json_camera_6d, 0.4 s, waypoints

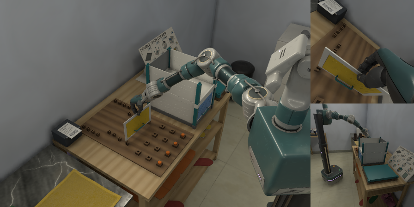R -97 53 1592, 0 77 64, -82 -37 44, 0, tips 15 41 124, 21 54 125, 6 53 125, -10 40 63, -21 38 54. Base. Camera 2010, 0 -77 -64
{"arm": {"position": [-0.097, 0.053, 1.592], "rotation": [-0.572, 0.526, -0.629, -0.820, -0.368, 0.438], "gripper": 0.000, "thumb": [0.015, 0.041, 0.124], "index": [0.021, 0.054, 0.125], "middle": [0.006, 0.053, 0.125], "ring": [-0.010, 0.040, 0.063], "little": [-0.021, 0.038, 0.054]}, "base": [0.000, 0.000, 0.000]}

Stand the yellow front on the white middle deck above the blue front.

{"arm": {"position": [-0.095, -0.070, 1.486], "rotation": [-0.567, 0.523, -0.637, -0.824, -0.361, 0.437], "gripper": 0.000, "thumb": [0.020, 0.077, 0.103], "index": [0.020, 0.036, 0.116], "middle": [0.004, 0.036, 0.115], "ring": [-0.010, 0.040, 0.063], "little": [-0.020, 0.038, 0.054]}, "base": [0.000, 0.000, 0.000]}
